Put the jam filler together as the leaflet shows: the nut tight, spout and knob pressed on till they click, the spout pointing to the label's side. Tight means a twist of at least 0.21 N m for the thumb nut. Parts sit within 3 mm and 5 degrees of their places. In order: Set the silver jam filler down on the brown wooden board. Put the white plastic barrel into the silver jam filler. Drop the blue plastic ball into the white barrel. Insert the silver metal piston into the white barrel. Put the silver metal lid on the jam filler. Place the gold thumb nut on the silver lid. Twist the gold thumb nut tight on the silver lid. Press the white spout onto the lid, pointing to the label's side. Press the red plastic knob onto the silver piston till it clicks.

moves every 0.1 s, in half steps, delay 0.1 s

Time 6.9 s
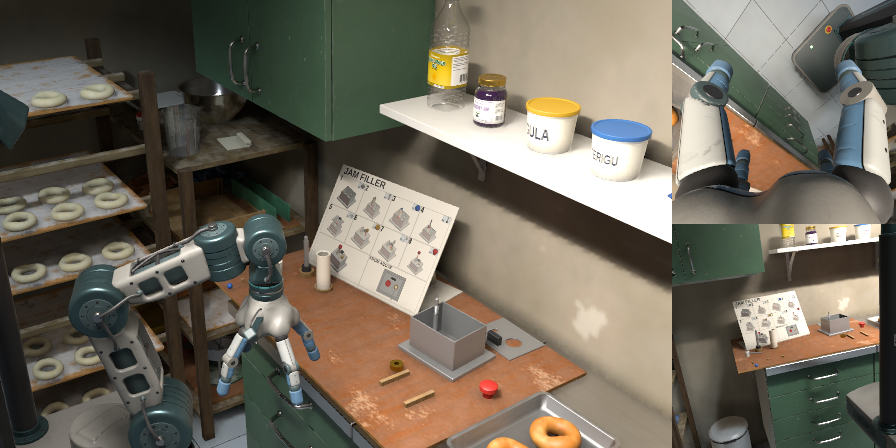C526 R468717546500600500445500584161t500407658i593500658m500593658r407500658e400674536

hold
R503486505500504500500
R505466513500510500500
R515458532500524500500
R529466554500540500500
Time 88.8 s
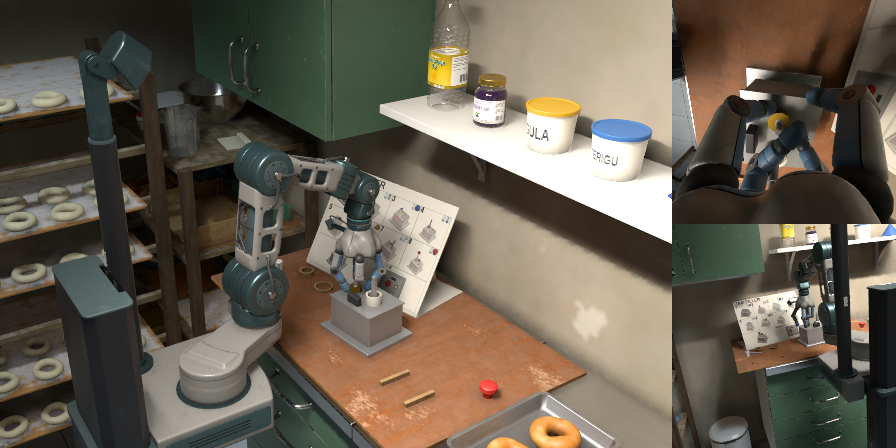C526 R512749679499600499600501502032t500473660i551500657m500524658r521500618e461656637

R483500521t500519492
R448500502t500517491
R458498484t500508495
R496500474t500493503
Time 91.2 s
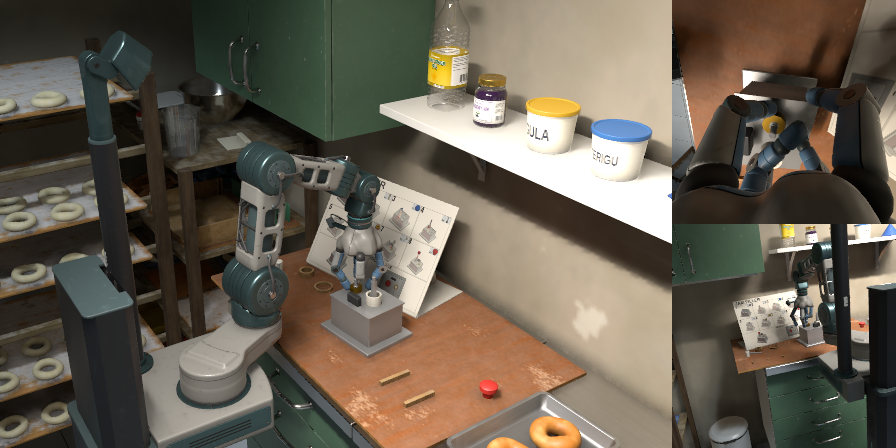C526 R513749681499600499600501502031t500475658i551500657m500524659r521500618e462656638

R448500502t500517492
R458498484t500506497
R496500474t500493504m500499500
R514502464t500487506
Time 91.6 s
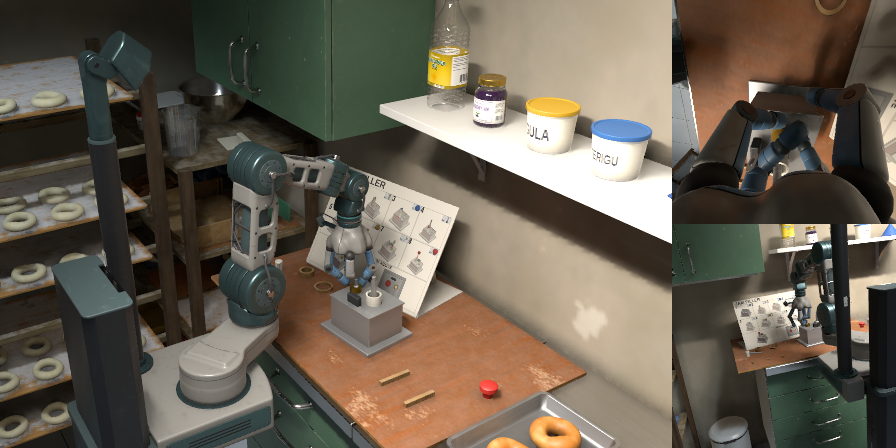C526 R507749682501600500600499502017t500492651i551500657m500527660r521500618e458656637

R506500456t500489505
R491500457t500491504
R490502465t500495502e478500487
R518502477t500498501m500494498
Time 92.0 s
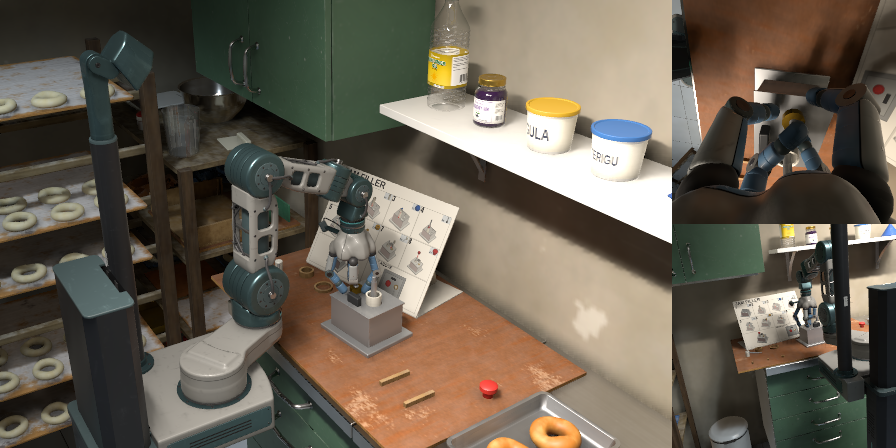C526 R508749674501600500600499502034t500477658i551500657m500530661r521500618e456655633

R545502494t500501500m500496499
R538500513t500502499
R506500526
R491498539t500503498m500500501
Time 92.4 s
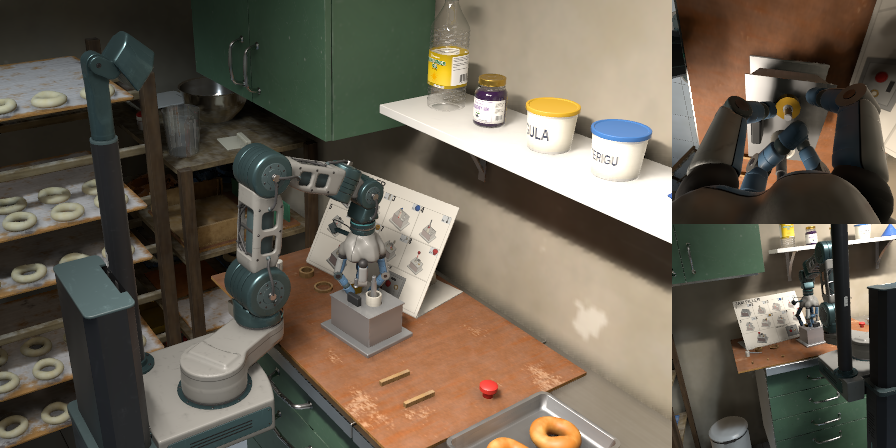C526 R514749673499600499600501501030t500475659i551500657m500524659r521500618e460656634

R500500543t500507497m500499500
R515500540t500512496
R517500535t500516494
R483500521t500517493m500499500
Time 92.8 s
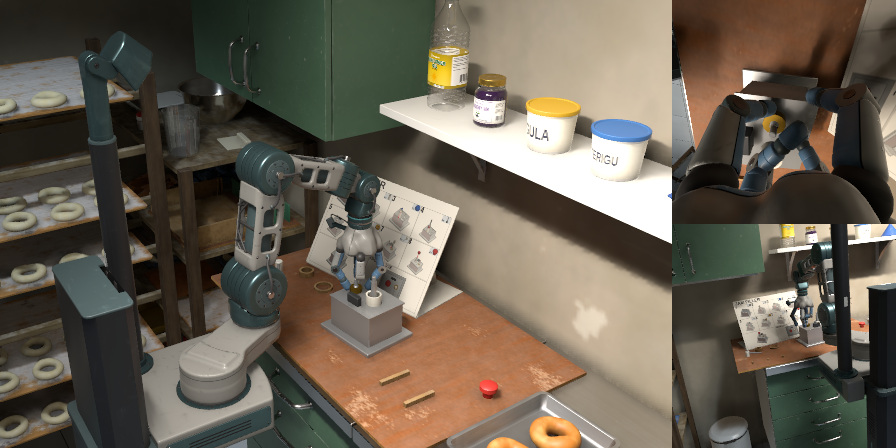C526 R513749681499600499600501502030t500474659i551500657m500523659r521500618e462656638

R448500502t500516493
R457498484t500506497m500499500
R494500474t500493503m500499499
R512502464t500488505m500495498
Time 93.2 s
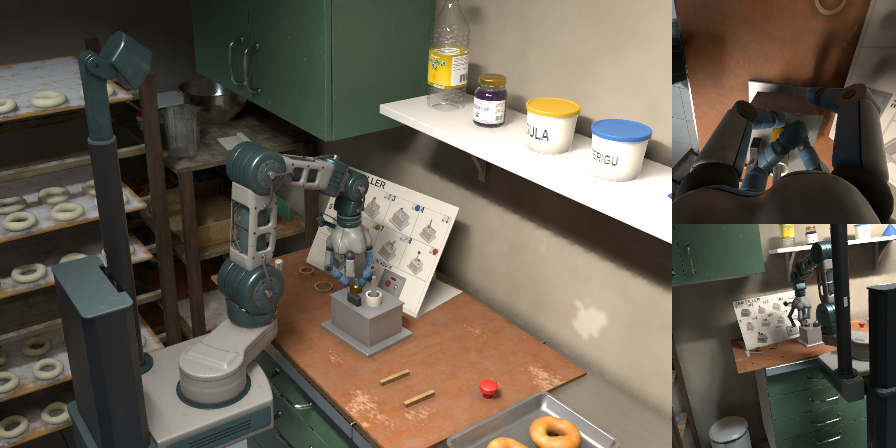C526 R507749682501600500600499503016t500491652i551500657m500526660r521500618e457656637

R508500455t500489505m500496499
R491502457
R488502464
R516502477
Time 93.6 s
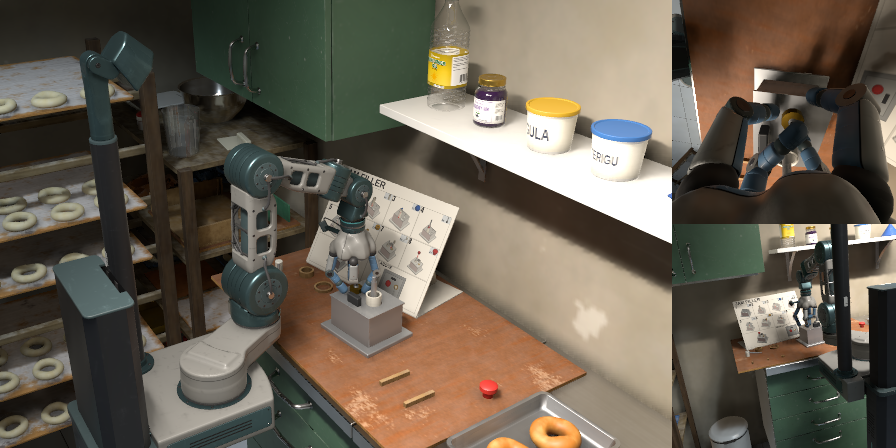C526 R508749674501600500600499502032t500479657i551500657m500530661r521500618e456656634

R545502492
R538502513m500497499
R506500528
R491500537t500502499
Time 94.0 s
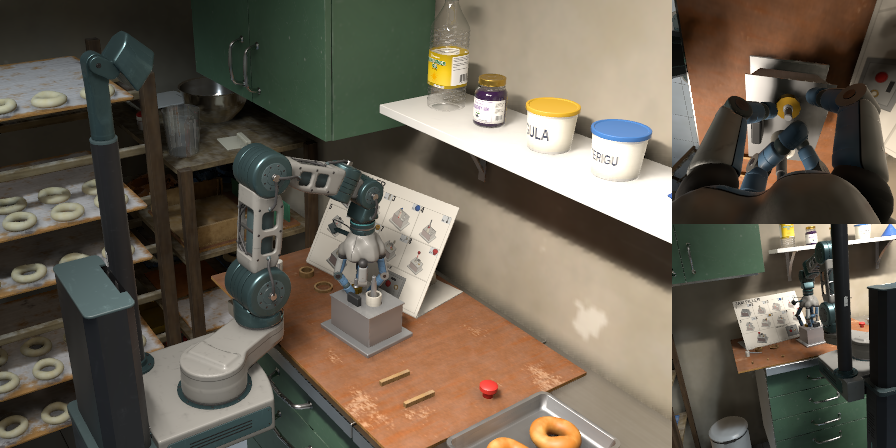C526 R514749673499600499600501501027t500476658i551500657m500522659r521500618e460656634

R500500543t500505498m500499500
R515500540t500510496
R517500535t500515494
R483500521t500518493
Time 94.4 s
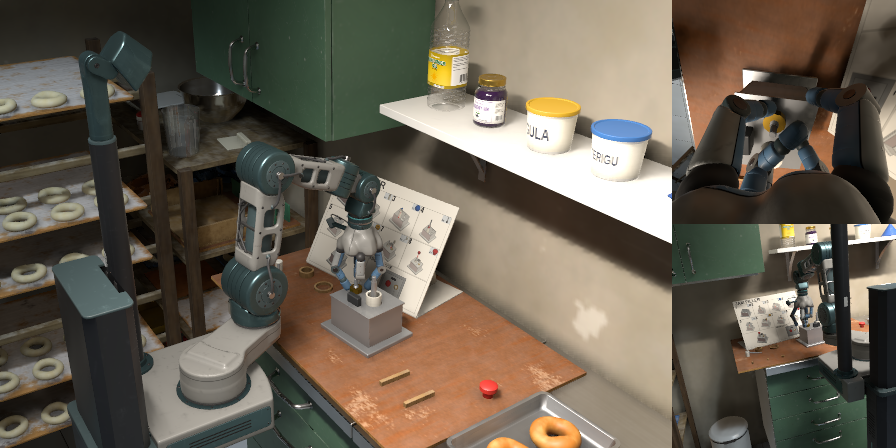C526 R513749681499600499600501502029t500474659i551500657m500521659r521500618e462656638

R448500502t500517492
R458498484t500507497
R496500474t500493503
R512502464t500488506
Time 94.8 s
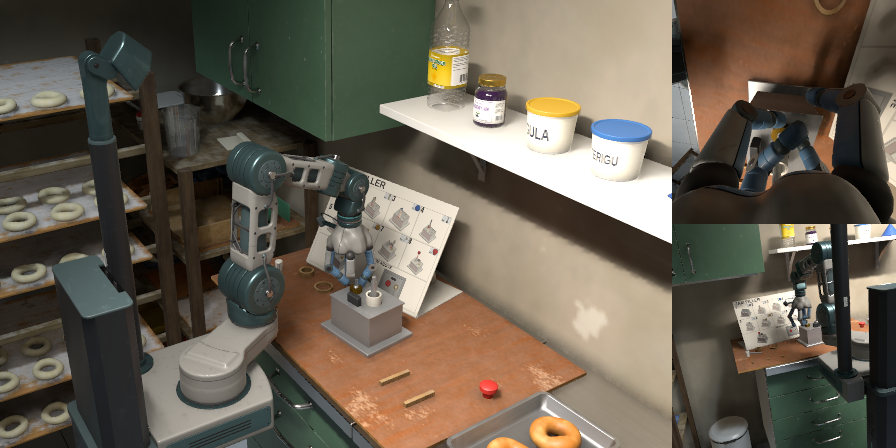C526 R507749682501600500600499503016t500491652i551500657m500526661r521500618e457656637

R506502456t500489505m500497499
R490502453
R489502460m500494498
R516502475t500499500
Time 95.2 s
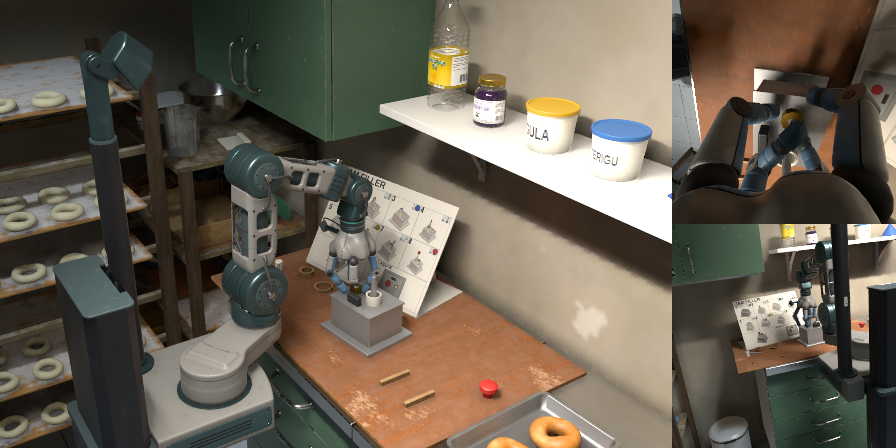C526 R508749674501600500600499502032t500479657i551500657m500530661r521500618e456656633

R546502494
R536502512
R504500528
R491500537
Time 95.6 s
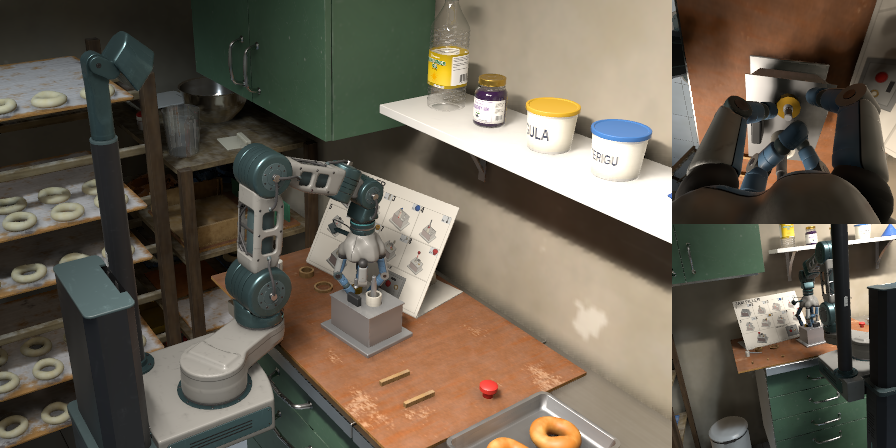C526 R514749673499600499600501501027t500476658i551500657m500522659r521500618e460656634

R499500547t500504499
R514500544t500508498
R516500537t500514495m500499500
R483500521t500517494
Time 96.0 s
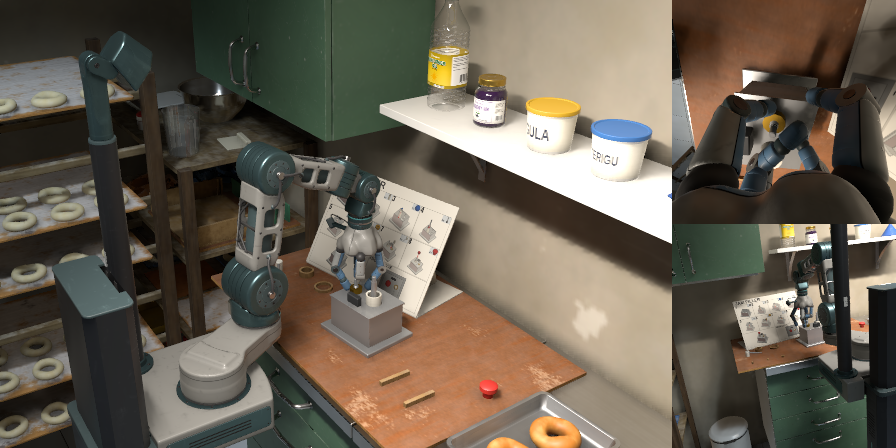C526 R513749681499600499600501502030t500474659i551500657m500522659r521500618e462656638

R448500502t500518492
R457498484t500507496m500499499
R496500474t500494502
R512502464t500488505m500494498
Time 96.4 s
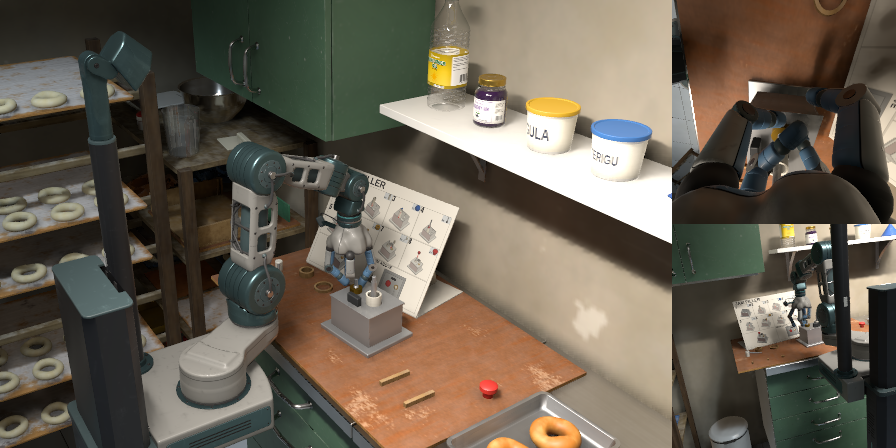C526 R508749681501600500600499503018t500489653i551500657m500526660r521500618e458656636

R506500456t500489505m500496499
R491500451
R487502460
R501502478
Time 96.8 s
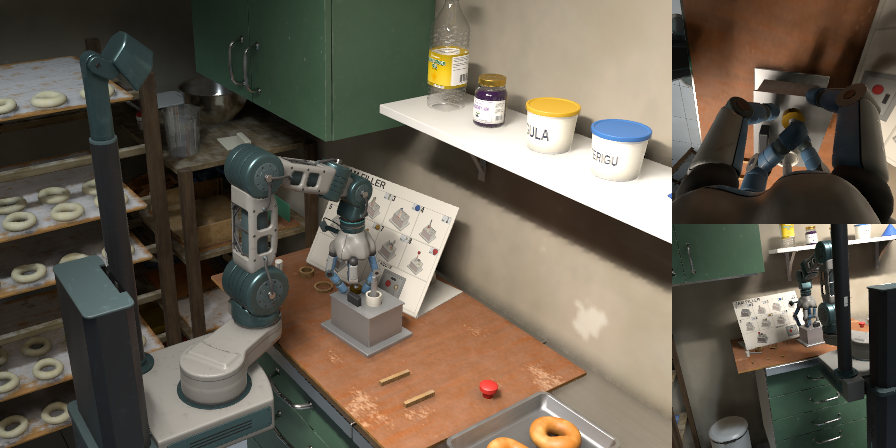C526 R508749674501600500600499502032t500478657i551500657m500530661r521500618e456656633

R520498492
R523482499
R510464502500498500500
R499456512500484500500
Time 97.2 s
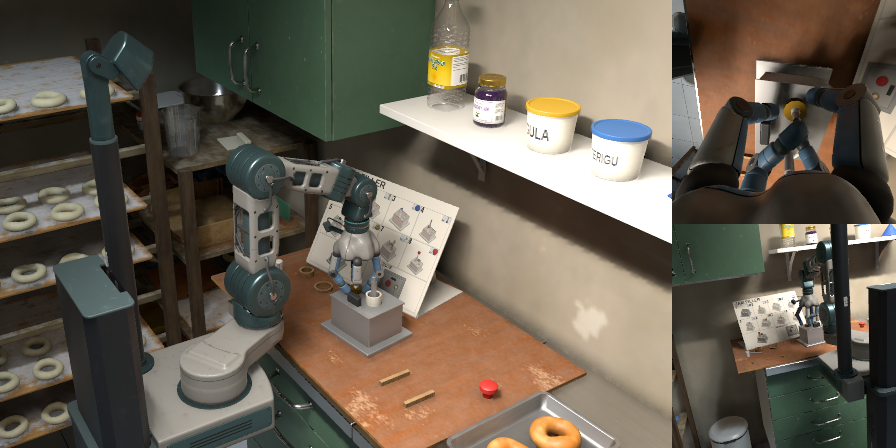C526 R511747672500600500600500502026t500478658i551500657m500523659r521500618e457656632

R499462522500470500500
R500476525500464500500
R499486520500466500500
R500492510500478500500
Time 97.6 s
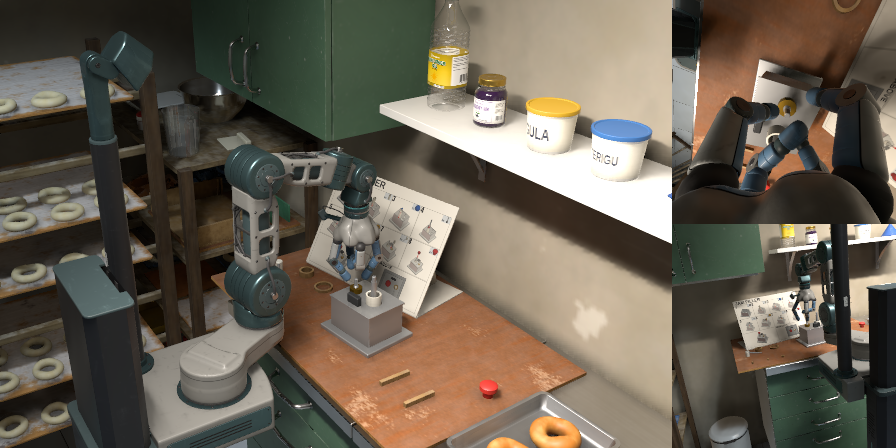C526 R510740676500600500597500523025t500478658i551500657m500523659r521500618e457656632

hold
hold
R500500500500500500500
hold
Rt500491500i494500501m500505499r494500509
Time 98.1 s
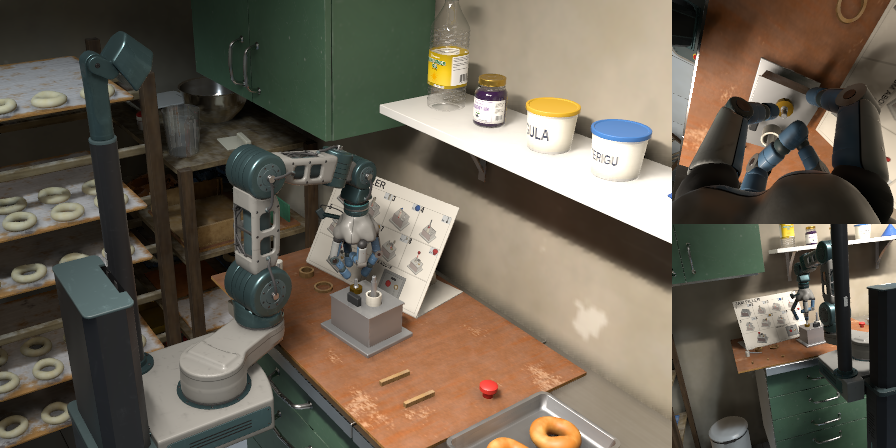C526 R511739677500600500596500529025t500478658i551500657m500523659r521500618e457656632

hold
Ri494500501r494500509
Ri493500500m500505499r493500508
Ri492500500r493500508
